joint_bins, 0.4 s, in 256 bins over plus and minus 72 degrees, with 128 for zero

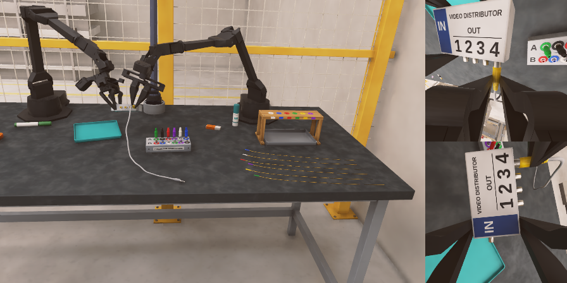R joints 59 1 114 -19 37 166, 319 -117 127, 42 32 -85, 91 -15 39, 55. L joints 61 30 64 -9 57 54, 377 -43 161, 36 -36 -86, 23 93 -29, 9. Camera 1531 105 553, -90 11 -42, 9 99 5

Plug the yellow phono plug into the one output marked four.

128 128 128 128 128 127 171 128 128 127 128 128 128 95
